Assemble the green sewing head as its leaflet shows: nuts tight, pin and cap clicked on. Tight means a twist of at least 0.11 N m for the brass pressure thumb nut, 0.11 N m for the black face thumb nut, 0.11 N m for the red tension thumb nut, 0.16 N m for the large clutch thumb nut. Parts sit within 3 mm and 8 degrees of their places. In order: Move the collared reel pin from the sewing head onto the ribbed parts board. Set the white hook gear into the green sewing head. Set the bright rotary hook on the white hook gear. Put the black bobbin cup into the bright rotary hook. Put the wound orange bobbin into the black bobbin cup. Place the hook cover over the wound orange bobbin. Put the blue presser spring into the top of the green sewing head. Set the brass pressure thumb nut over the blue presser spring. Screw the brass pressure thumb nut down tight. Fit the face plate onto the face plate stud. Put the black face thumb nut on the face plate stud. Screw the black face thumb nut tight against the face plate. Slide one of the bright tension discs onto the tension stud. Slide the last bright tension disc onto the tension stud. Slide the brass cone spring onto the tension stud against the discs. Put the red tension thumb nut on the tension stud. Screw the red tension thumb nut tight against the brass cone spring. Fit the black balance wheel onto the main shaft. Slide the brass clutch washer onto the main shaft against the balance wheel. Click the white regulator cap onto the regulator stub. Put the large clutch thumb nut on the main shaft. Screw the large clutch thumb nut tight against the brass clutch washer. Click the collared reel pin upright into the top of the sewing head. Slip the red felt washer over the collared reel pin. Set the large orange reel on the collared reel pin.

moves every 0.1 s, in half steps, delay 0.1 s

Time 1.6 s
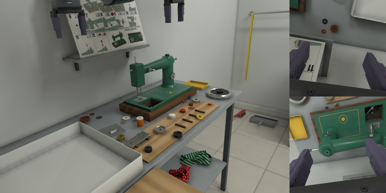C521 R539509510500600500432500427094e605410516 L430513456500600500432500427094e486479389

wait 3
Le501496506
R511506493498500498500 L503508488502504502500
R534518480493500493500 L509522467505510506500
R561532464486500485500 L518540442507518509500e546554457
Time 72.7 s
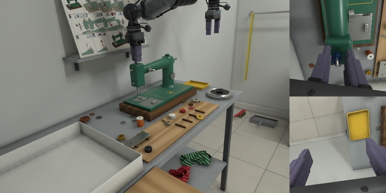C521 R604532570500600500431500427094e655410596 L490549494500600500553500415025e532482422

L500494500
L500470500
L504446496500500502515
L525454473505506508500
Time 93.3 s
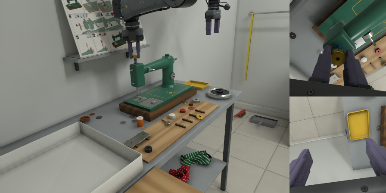C521 R604532570500600500431500427094e655411596 L488546493500600500600500494032e533483429

hold
L500500500500492500500
L500500500500456500500
L500500500500418500500
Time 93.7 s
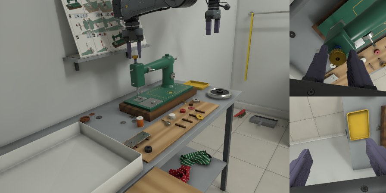C521 R604532570500600500431500427094e655411596 L488546493500600500600500509035e533483428

L500500500500402500500
L500500500500398500500
L502500500500398500500
L500498500500398500500
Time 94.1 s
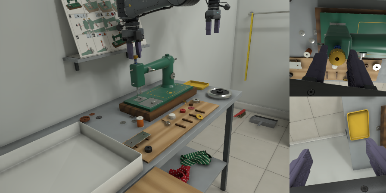C521 R604532570500600500431500427094e655411596 L488546493500600500565500576035e535482423

L500500498500400500500
L500500498500400502500
L500500500500400502500
L500500500500398500500
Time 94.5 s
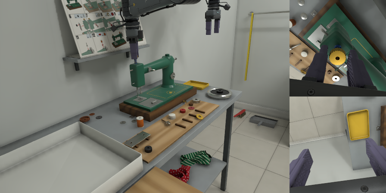C521 R604532570500600500431500427094e655411596 L488546493500600500492500600035e535481419

L500500500500398500500
L500500500500400500500
L498500500500400500500
L500500500500398500500
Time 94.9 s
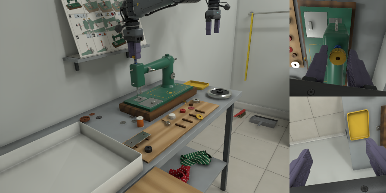C521 R604532570500600500431500427094e655411596 L488546493500600500431500572035e535481417

L500500500500398500500
L500500500500400500500
L500500502500400500500
L500500500500398500500
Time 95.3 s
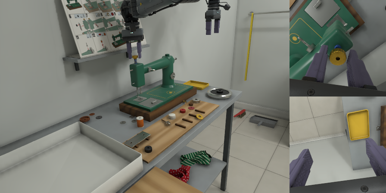C521 R604532570500600500431500427094e655411596 L488546493500600500400500493035e534481416

L500500500500398500500
L500500500498400500500
L498500500498400500500e475504509
L498500500500398500500
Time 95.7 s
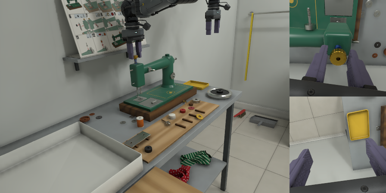C521 R604532570500600500431500427094e655410596 L488546493500600500435500424035e531481417

L502500500500398500500
L502500500500400500500
L498500498500400500500
L500500500500398500500
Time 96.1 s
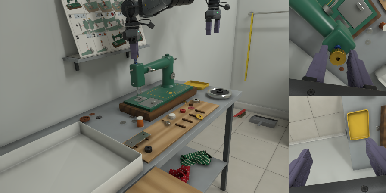C521 R604532570500600500431500427094e655410596 L488546493500600500507500400035e528482420

L500500500498398500500
L500500500498406500500
L500500500500442500500
hold
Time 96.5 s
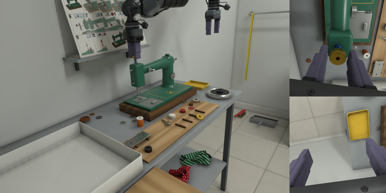C521 R604532570500600500431500427094e655410596 L488546493500600500566500425035e525483423

L500500500
L498500500500502500494
hold
hold
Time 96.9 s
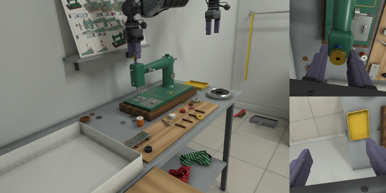C521 R604532570500600500431500427094e655410596 L488546493500600500567500425035e525483423

hold
hold
L500500500500500500494
hold
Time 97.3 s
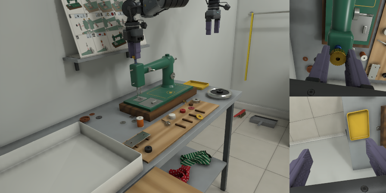C521 R604532570500600500431500427094e655410596 L488546493500600500566500425024e525483423

L500500500500500500494
hold
hold
L500500500500506500500
L500500500500544500500
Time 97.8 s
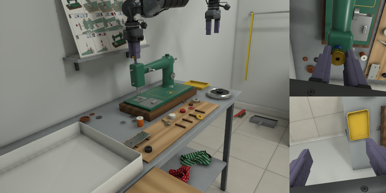C521 R604532570500600500431500427094e655410596 L488546493500600500566500425024e525483423

L500500500500582500500
L500500500500598500500
L500500500500602500500
L500500500500602500500
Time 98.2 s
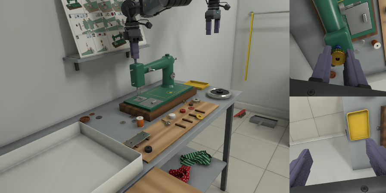C521 R604532570500600500431500427094e655410596 L488546493500600500510500401024e528482419

L498500500500602500500
L498500500500600500500
L498500500500600500500
L498500502500602500500
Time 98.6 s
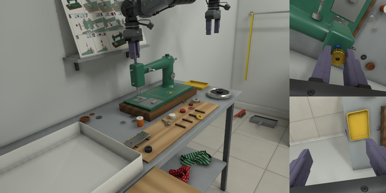C521 R604532570500600500431500427094e655410596 L488546493500600500437500422024e531481417

L500500502500602500500
L500500502500602500500
L500500502500602500500
L500500502500600500500
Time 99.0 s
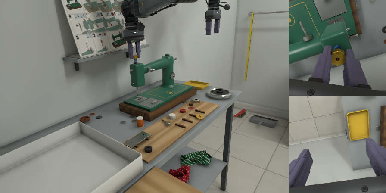C521 R604532570500600500431500427094e655410596 L488546493500600499401500490024e533480416

L500500502500600500500
L500500502500602500500
L500500502500602500500
L500500502500602500500
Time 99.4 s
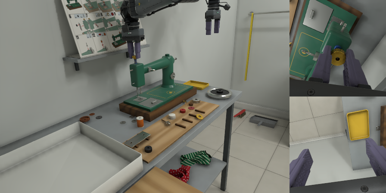C521 R604532570500600500431500427094e655410596 L488546493500600500423500563024e534480417

L500500502500600500500
L502500502500600500500
L502500502500602500500
L502500502500602500500
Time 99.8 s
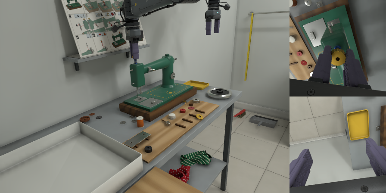C521 R604532570500600500431500427094e655410596 L488546493500600500489500599024e534481419

L502500502500602500500
L502500500500602500500
L502500500500602500500
L502500500500600500500
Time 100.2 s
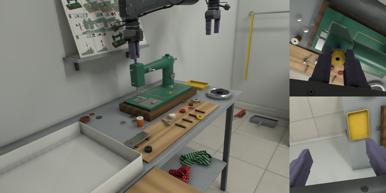C521 R604532570500600500431500427094e655410596 L488546493500600500563500577024e533482423

L502500500500600500500
L502500500500602500500
L500500500500596500500e500502516
L500500500500558500500
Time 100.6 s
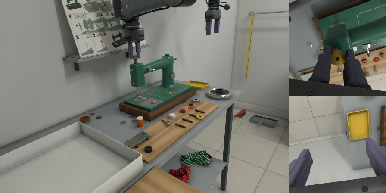C521 R604532570500600500431500427094e655410596 L488546493500600500599500511024e532483428

hold
hold
L500500500500500500500
L500500500500500500511
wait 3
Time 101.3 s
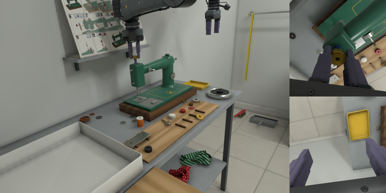C521 R604532570500600500431500427094e655411596 L488546493500600500600500494024e532483428

hold
hold
L500500500500492500500
L500500500500456500500
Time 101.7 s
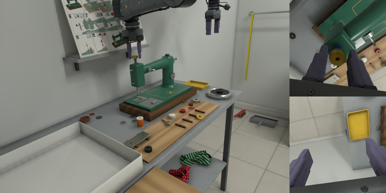C521 R604532570500600500431500427094e655411596 L488546493500600500600500495035e532483428

L500500500500418500500
L500500498500402500500
L500500500500398500500
L500500500500398500500
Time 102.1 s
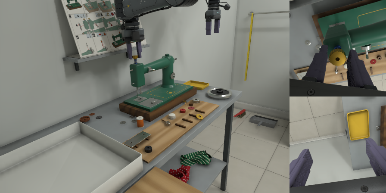C521 R604532570500600500431500427094e655411596 L488546493500600500584500554035e534482424

L500498500500400500500
L500500500500400500500
L500500500500398500500
L500500500500398500500
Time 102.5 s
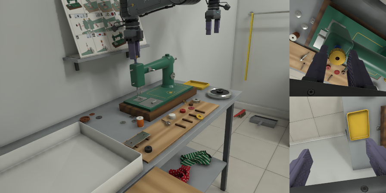C521 R604532570500600500431500427094e655411596 L488546493500600500522500598035e535481420

L500500500500400502500
L500500500500400502500
L500500500500398500500
L500500500500398500500
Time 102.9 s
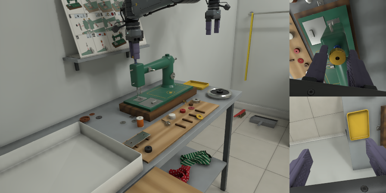C521 R604532570500600500431500427094e655411596 L488546493500600500446500584035e535481417

L500500500500400500500
L500500500500400500500
L500500500500398500500
L498500500500398500500
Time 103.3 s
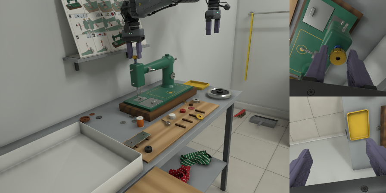C521 R604532570500600500431500427094e655411596 L488546493500600500402500521035e534480416

L500500500500400500500
L500500500500400500500
L500500500500398500500
L500500500500398500500
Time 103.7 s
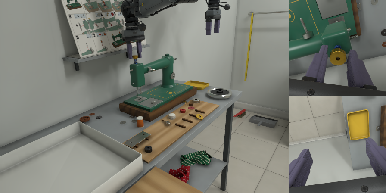C521 R604532570500600500431500427094e655411596 L488546493500600500416500446035e532481416

L500500500500400500500e479506512
L500500500500400500500
L500498500500398500500
L500500498498398500500
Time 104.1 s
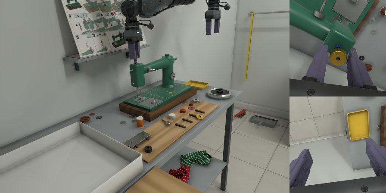C521 R604532570500600500431500427094e655411596 L488546493500600500478500402035e529482419

L498500500500400500500
L500500500500400500500
L502500500500406498500e489502513
L498500500500442500500
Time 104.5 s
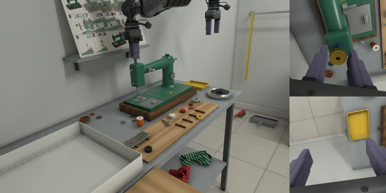C521 R604532570500600500431500427094e655410596 L488546493500600500553500415035e525483422

L500500500500480500500
hold
L500500500500502500494
hold
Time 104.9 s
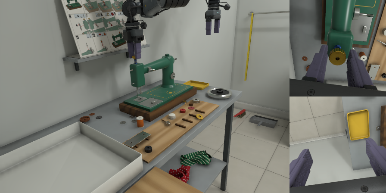C521 R604532570500600500431500427094e655410596 L488546493500600500567500426035e525483423

hold
hold
hold
L500500500500500500494
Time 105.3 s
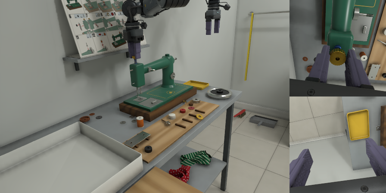C521 R604532570500600500431500427094e655410596 L488546493500600500566500425029e525483423

hold
L500500500500500500494
hold
hold
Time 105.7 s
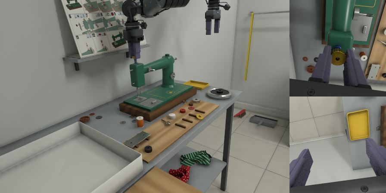C521 R604532570500600500431500427094e655410596 L488546493500600500566500425024e525483423

L500500500500506500500
L500500500500542500500
L500500500500582500500
L500500500500600500500
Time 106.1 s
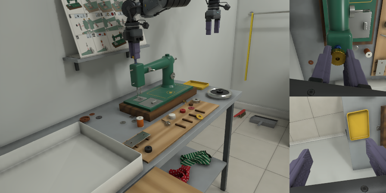C521 R604532570500600500431500427094e655410596 L488546493500600500539500408024e527482421

L500500500500602500500
L500500500500602500500
L500500500500602500500
L498500500500602500500
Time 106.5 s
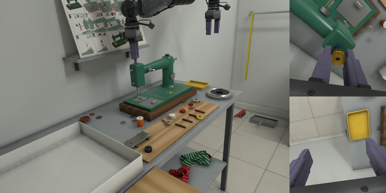C521 R604532570500600500431500427094e655410596 L488546493500600500462500407024e530481418

L498500500500600500500
L500500502500600500500
L500500502500602500500
L500500502500602500500
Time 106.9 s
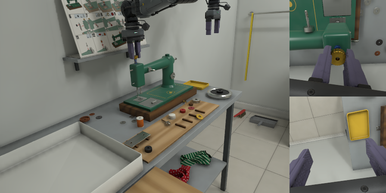C521 R604532570500600500431500427094e655410596 L488546493500600500408500461024e533481416

L500500502500600500500
L500500502500600500500
L500500502500602500500
L500500502500602500500
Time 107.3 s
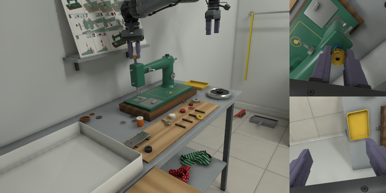C521 R604532570500600500431500427094e655410596 L488546493500600500407500538024e534480416

L500500502500602500500
L500500502500602500500
L500500502500600500500
L502500502500600500500
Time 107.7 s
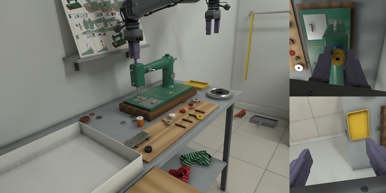C521 R604532570500600500431500427094e655410596 L488546493500600500452500588024e535481417

L502500502500602500500
L502500502500602500500
L502500502500602500500
L502500500500602500500
